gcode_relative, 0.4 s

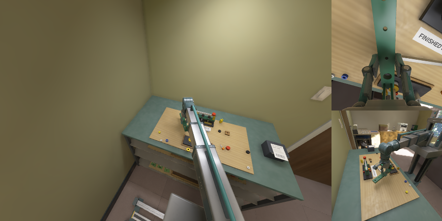R 697 288 93, 0 0 -100, 48 -88 0, 33. Base. Camera 32 201 844, 68 27 -69, 37 -93 0

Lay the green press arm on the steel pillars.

G91 G1 X-22.9 Y-25.1 Z15.6 A0.0 B0.0 C-20.8 S0.4
